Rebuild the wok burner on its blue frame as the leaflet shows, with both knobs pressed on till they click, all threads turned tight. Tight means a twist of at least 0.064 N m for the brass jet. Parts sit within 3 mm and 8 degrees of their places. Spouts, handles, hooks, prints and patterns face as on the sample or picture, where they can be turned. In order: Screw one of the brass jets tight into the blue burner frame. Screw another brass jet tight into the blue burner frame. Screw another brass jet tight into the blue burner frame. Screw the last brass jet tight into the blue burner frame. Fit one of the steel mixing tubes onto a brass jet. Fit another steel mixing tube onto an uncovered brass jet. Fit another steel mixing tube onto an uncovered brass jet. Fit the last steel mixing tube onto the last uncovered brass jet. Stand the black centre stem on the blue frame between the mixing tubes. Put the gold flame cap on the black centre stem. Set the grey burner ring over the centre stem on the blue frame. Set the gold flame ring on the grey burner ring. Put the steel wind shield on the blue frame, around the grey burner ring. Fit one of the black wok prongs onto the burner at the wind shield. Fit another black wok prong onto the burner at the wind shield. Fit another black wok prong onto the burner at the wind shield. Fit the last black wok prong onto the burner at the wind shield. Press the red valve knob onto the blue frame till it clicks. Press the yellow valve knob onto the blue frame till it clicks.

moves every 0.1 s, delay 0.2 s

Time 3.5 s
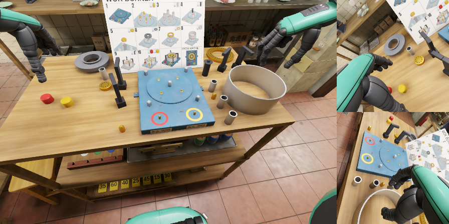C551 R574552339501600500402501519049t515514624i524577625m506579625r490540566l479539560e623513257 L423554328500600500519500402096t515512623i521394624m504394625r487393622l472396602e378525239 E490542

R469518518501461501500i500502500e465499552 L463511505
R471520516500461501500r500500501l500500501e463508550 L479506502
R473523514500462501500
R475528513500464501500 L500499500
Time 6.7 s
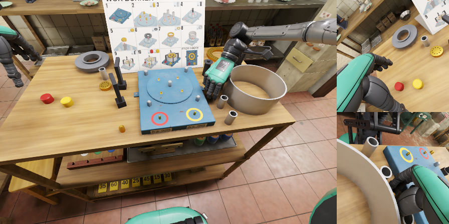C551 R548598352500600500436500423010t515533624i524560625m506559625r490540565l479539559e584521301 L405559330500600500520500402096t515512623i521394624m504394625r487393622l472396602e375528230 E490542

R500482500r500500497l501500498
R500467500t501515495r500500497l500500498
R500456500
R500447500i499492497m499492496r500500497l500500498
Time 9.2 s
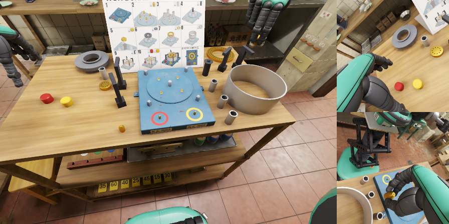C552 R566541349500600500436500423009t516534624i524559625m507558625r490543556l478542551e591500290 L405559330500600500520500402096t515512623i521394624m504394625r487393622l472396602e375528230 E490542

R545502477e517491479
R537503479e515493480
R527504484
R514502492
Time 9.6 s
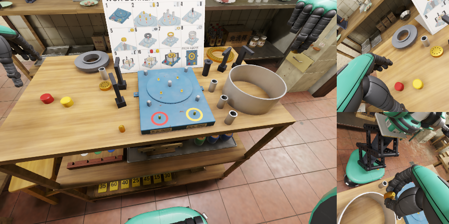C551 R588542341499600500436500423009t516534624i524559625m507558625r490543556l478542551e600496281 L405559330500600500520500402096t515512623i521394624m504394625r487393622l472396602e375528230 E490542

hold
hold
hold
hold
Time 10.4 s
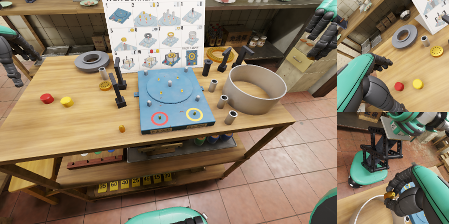C551 R594543337500600500437500423009t516534624i524559625m507558625r490543556l478542551e603495277 L405559330500600500520500402096t515512623i521394624m504394625r487393622l472396602e375528230 E490542

R450519506500490500500e490507515
R449519506500490500500e488509517
R450519505500491500500e487511519
R450519505500491501500e485513520
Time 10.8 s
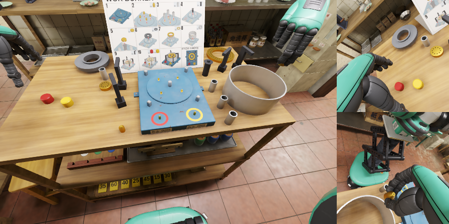C551 R577550339500600500446500416009t516534624i524559625m507558625r490543556l478542551e600497282 L405559330500600500520500402096t515512623i521394624m504394625r487393622l472396602e375528230 E490542

R449519506500490501500e480512520
R449520506500490501500e477515523
R449519506500490501500
R451519506500491501500e471513520
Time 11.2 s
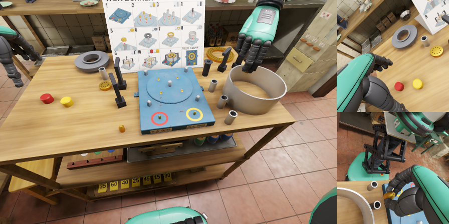C551 R557558341501600500458500409009t516534624i524559625m507558625r490543556l478542551e593501290 L405559330500600500520500402096t515512623i521394624m504394625r487393622l472396602e375528230 E490542

R456516505501492500500e474516518
R462514504501493500500e481524517
R469512503501493501500e488535514
R482507502e495528509
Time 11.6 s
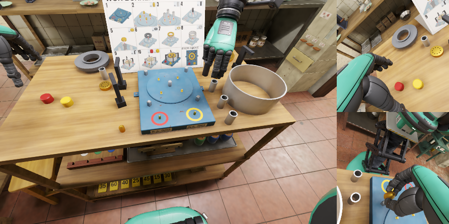C551 R537565343501600500470500405009t516534624i524559625m507558625r490543556l478542551e581507298 L405559330500600500520500402096t515512623i521394624m504394625r487393622l472396602e376528230 E490542

Re500514503
R500500499
hold
hold
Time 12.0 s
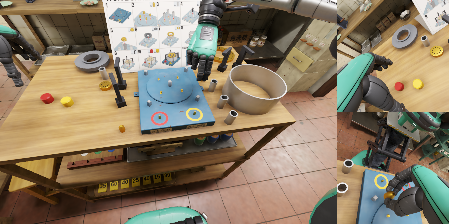C551 R529569344500600500476500403009t516534624i524559625m507558625r490543556l478542551e578517302 L405559330500600500520500402096t515512623i521394624m504394625r487393622l472396602e375528230 E490542

hold
R502494499500508500500e505491497
R504489498500517500500e514487492
R507482497500527500500
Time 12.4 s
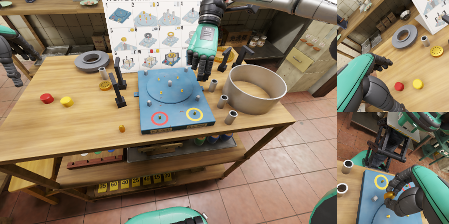C551 R529569344500600500476500403009t516534624i524559625m507558625r490543556l478542551e578517302 L405559330500600500520500402096t515512623i521394624m504394625r487393622l472396602e375528230 E490542

R508479496500534500500
R509477495500537500500
R509476495500538500500
R509476496500538500500
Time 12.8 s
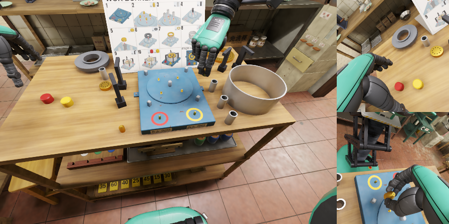C551 R531563343500600500445501416009t516534624i524559625m507558625r490543556l478542551e587513298 L405559330500600500520500402096t515512623i521394624m504394625r487393622l472396602e375528230 E490542

R509476496500538500500
R509477496500538500500
R508478496500536500500
R507482497499529500500t500520492i498491497
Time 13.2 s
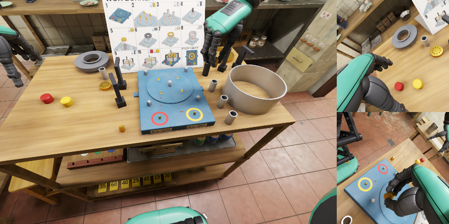C551 R534554341500600500410501456009t516534624i524559625m507558625r490543556l478542551e601509287 L405559330500600500520500402096t515512623i521394624m504394625r487393622l472396602e375528230 E490542

R505487498500521500500
R503493499500511500500
R501497500500504500500
R500499500
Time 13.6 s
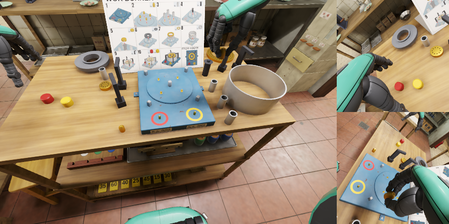C551 R537546340500600500400500498009t516534624i524559625m507558625r490543556l478542551e610508278 L405559330500600500520500402096t515512623i521394624m504394625r487393622l472396602e375528230 E490542

hold
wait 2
R503499500500501500500
R509498500500502500500
R517497500500504500500
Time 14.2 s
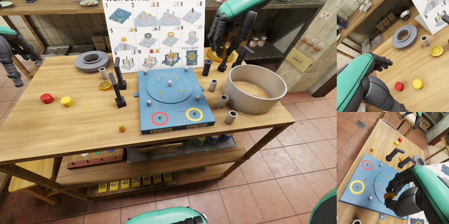C551 R538546340500600500400500500009t516534624i524559625m507558625r490543556l478542551e611508277 L405559330500600500520500402096t515512623i521394624m504394625r487393622l472396602e375528230 E490542

R523496500500506500500e510502487
R529496499500507500500e511501484
R533495498500508500500e513502480
R535497497500509500500e514506479
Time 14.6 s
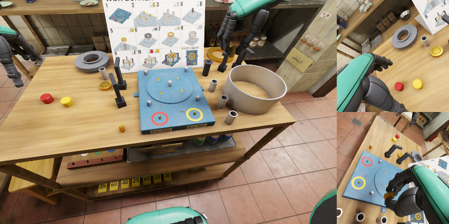C551 R545545340500600500400500506009t516534624i524559625m507558625r490543556l478542551e613510274 L405559330500600500520500402096t515512623i521394624m504394625r487393622l472396602e375528230 E490542

R536497496500510500500e514508478
R537499494500510499500e514512478
R535500492500510499500e513514478
R532503491500509499500e512516479
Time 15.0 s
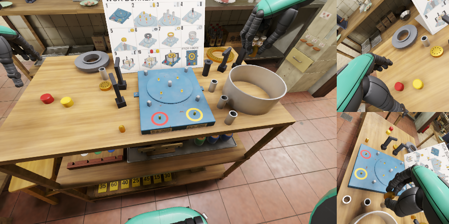C551 R559544339499600500402499519009t516534624i524559625m507558625r490543556l478542551e619511266 L405559330500600500520500402096t515512623i521394624m504394625r487393622l472396602e375528230 E490542

R528506490500508500500e511521480
R523508490500507500500e509525483
R518510491499506500500e507527489
R511511492499505499500t501520493m499488494e504529492
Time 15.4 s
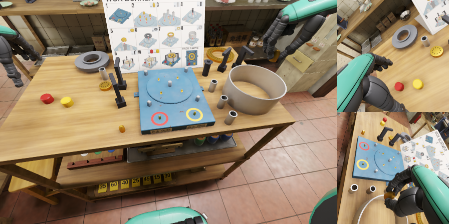C551 R572546336499600501405499531009t516534624i524559625m507558625r490543556l478542551e624519257 L405559330500600500520500402096t515512623i521394624m504394625r487393622l472396602e375528230 E490542

R504513493499504499500
R494515494
R482514496500498500500
R475511497500496500500
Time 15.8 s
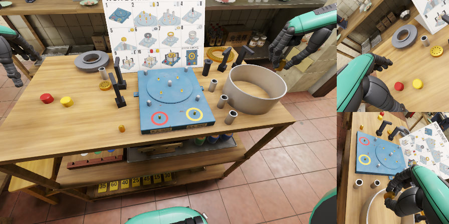C551 R576550333499600500407499537009t516534624i524559625m507558625r490543556l478542551e626530254 L405559330500600500520500402096t515512623i521394624m504394625r487393622l472396602e375528230 E490542

R475506499500496500500
R476503500500496500500e495451499
R475501501500495500500e494452502
R475498501501495500500
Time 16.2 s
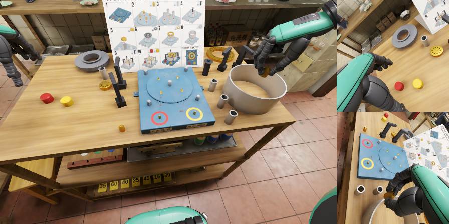C551 R566555332500600500406500533009t516534624i524559625m507558625r490543556l478542551e626528254 L405559330500600500520500402096t515512623i521394624m504394625r487393622l472396602e375528230 E490542

R472499500500494500500
R473497500501494501500
R474495500500495501500
R476494499500495501500
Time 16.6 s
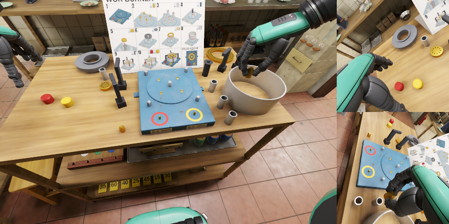C551 R556555332501600500403501526009t516534624i524559625m507558625r490543556l478542551e622511257 L405560330500600500520500402096t515512623i521394624m504394625r487393622l472396602e375528230 E490542

R480495499500495500500
R484496499501496500500
R489497499
R494497499500499501500
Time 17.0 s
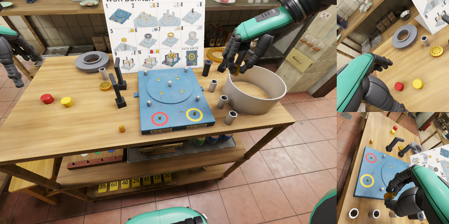C551 R547553332501600500402501519009t516534624i524559625m507558625r490543556l478542551e618504261 L405560330500600500520500402096t515512623i521394624m504394625r487393622l472396602e375528230 E490542

hold
hold
hold
R506506490500502500500
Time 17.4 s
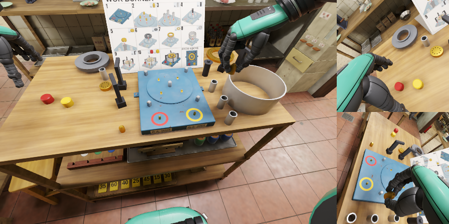C551 R544552331500600500401500517009t516534624i524559625m507558625r490543556l478542551e617502263 L405560330500600500520500402096t515512623i521394624m504394625r487393622l472396602e375528230 E490542

R511512480500504500500
R513513477500504500500
R511511479500504500500
R510510481500503499500
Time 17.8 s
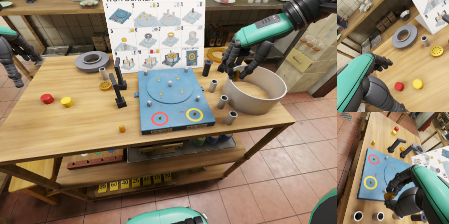C551 R546555328500600500402500520009t516534624i524559625m507558625r490543556l478542551e621507259 L405560330500600500520500402096t515512623i521394624m504394625r487393622l472396602e376528230 E490542

R508511482500503499500e508582496
R508511481500503500500e497597499
R514517472500505500500e487599486
R519523464500506499500e482581471
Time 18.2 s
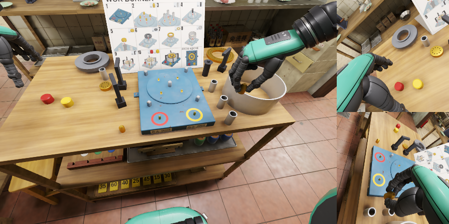C551 R551560319500600501403500525009t516534624i524559625m507558625r490543556l478542551e626530254 L405560330500600500520500402096t515512623i521394624m504394625r487393622l472396602e376528230 E490542

R505525475499497499500e488544482
R484519494499484499500e497502509
R475511509499479499500
R477506513500481499500
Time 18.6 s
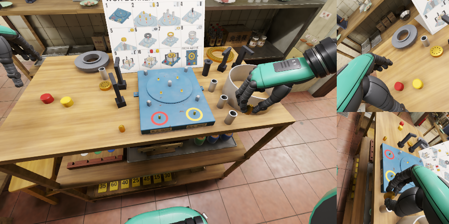C551 R553568309499600501403499525009t516534624i524559625m507558625r490543556l478542551e620563247 L405559330500600500520500402096t515512623i521394624m504394625r487393622l472396602e375528230 E490542

R481503514500483500500e501471529
R483501514500484501500e492487532
R479501517500481501500
R468503525500472501500
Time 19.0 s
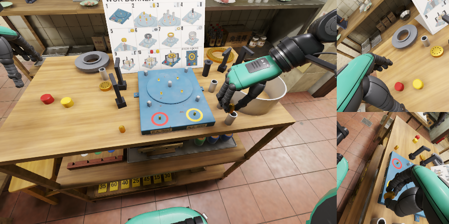C551 R544571314501600500400501498009t516534624i524559625m507558625r490543556l478542551e621552258 L405560330500600500520500402096t515512623i521394624m504394625r487393622l472396602e375528230 E490542

R457504532500465501500
R452503534500461501500e434507565
R451503533501461501500e439485557
R453502532501461501500e440470551
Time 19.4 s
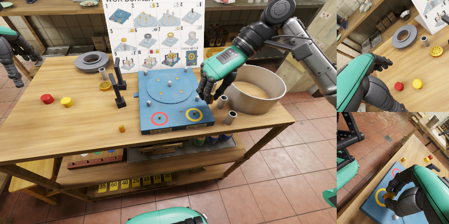C551 R530573324500600499409499459009t516534624i524559625m507558625r490543556l478542551e605560279 L405560330500600500520500402096t515512623i521394624m504394625r487393622l472396602e375528230 E490542

R454503532501461501500e436464544
R454503533501462501500e429459536
R456505531501465501500e425458525
R463510525501472501500e429465514
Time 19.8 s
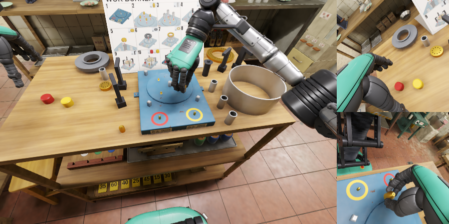C551 R511574337500600499444499417009t516534624i524559625m507558625r490543556l478542551e579551300 L405560330500600500520500402096t515512623i521394624m504394625r487393622l472396602e375528230 E490542

R470516520501477501500e433470503
R481521514501485501500e449482498
R492523508e474497497
R499521502501499500500
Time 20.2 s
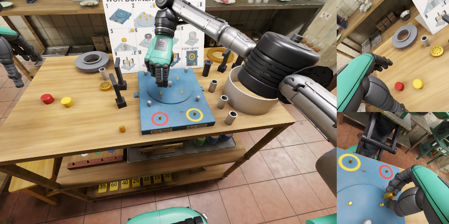C551 R497579347500600499480499402009t516534624i524559625m507558625r490543556l478542551e549537307 L405560330500600500520500402096t515512623i521394624m504394625r487393622l472396602e376528230 E490542

hold
hold
hold
hold
